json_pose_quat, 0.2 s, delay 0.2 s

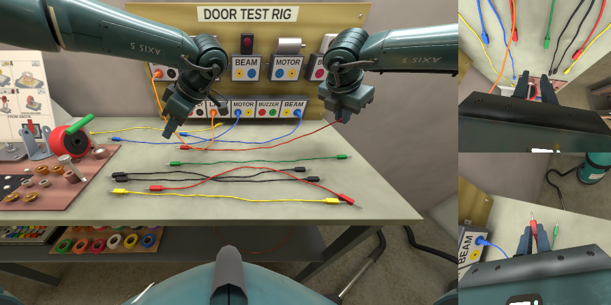R 533 -336 120, 26 -51 -82, -89 -45 -1, 11. L 472 158 114, 7 57 -82, -99 13 1, 24. Base. Head 0 40. Camera 114 0 336, 77 0 -64, 0 -100 0
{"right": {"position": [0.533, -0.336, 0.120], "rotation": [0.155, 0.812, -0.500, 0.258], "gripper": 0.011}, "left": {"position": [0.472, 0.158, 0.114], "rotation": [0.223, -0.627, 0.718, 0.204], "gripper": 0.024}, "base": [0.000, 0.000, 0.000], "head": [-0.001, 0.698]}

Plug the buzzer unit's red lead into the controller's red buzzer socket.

{"right": {"position": [0.539, -0.332, 0.175], "rotation": [0.114, 0.878, -0.371, 0.279], "gripper": 0.000}, "left": {"position": [0.505, 0.104, 0.094], "rotation": [0.225, -0.619, 0.727, 0.197]}, "head": [-0.003, 0.697]}
